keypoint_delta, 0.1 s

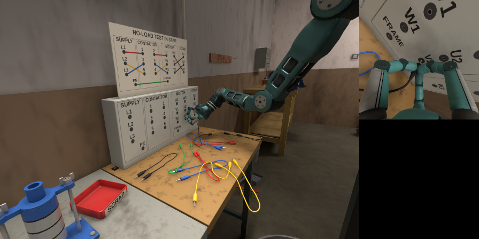R 44 268 968, -71 47 53, 27 -52 81, 5, tips 0 -14 137, 4 2 133, -12 7 137. Base. Camera 381, -1 27 96, 100 4 0

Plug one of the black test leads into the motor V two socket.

R500500500501497504498503496t499513488i499500501m514486485 B500500500
